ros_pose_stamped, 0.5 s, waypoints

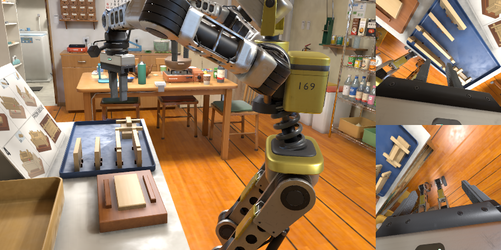R 374 -208 274, 0 0 -100, -13 -99 0, 110. L 464 178 198, 0 0 -100, 84 -55 0, 38. Camera 63 1058 423, 20 -93 -31, -98 -22 2
right_pose: {position: {x: 0.3740, y: -0.2083, z: 0.2744}, orientation: {x: -0.998, y: 0.068, z: 0.000, w: 0.001}}
right_gripper: {position: 0.1100}
left_pose: {position: {x: 0.4644, y: 0.1776, z: 0.1984}, orientation: {x: 0.880, y: 0.475, z: 0.000, w: 0.001}}
left_gripper: {position: 0.0378}

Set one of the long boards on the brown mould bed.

right_pose: {position: {x: 0.3739, y: -0.2082, z: 0.2745}, orientation: {x: -0.998, y: 0.067, z: 0.000, w: 0.001}}
left_pose: {position: {x: 0.4675, y: 0.1857, z: 0.1548}, orientation: {x: 0.710, y: 0.705, z: 0.001, w: -0.001}}
